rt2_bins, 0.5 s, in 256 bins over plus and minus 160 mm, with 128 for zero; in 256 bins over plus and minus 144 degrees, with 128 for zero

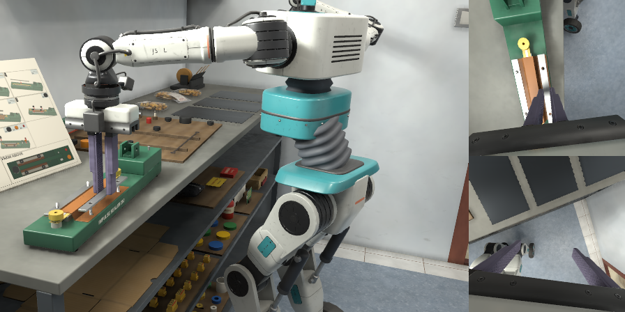R 360 -399 198, 0 0 -100, -13 -99 0, 128. L 74 698 70, 0 0 -100, -88 -47 0, 15. Base. Camera -666 1231 428, 59 -75 -30, -77 -63 5

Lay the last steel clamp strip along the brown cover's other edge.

0 128 128 128 128 128 128 0 128 128 118 128 128 128 255 128 128 128
